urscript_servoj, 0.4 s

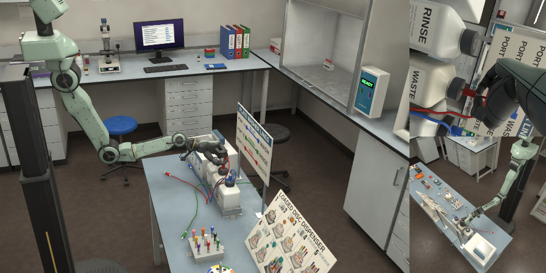R joints 6 14 87 -24 -33 -49, 763 -160 215, 46 -78 -41, 86 51 1, 0, tips 21 44 129, 25 66 131, 8 54 76, -13 51 68. Torso joints 826. Base. Camera 175 -1668 1208, 27 85 -46, 95 -30 1
servoj([0.1051, 0.2486, 1.5208, -0.4197, -0.5823, -0.8596])
rq_move(255)
set_thumb([0.021, 0.044, 0.129])
set_index([0.025, 0.066, 0.131])
set_middle([0.008, 0.054, 0.076])
set_ring([-0.013, 0.051, 0.068])
set_torso([0.826])
set_base([0.000, 0.000, 0.0000])

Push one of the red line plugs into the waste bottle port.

servoj([0.1052, 0.2509, 1.4714, -0.4423, -0.5541, -0.8335])
set_thumb([0.025, 0.062, 0.118])
set_index([0.029, 0.048, 0.120])
set_torso([0.825])
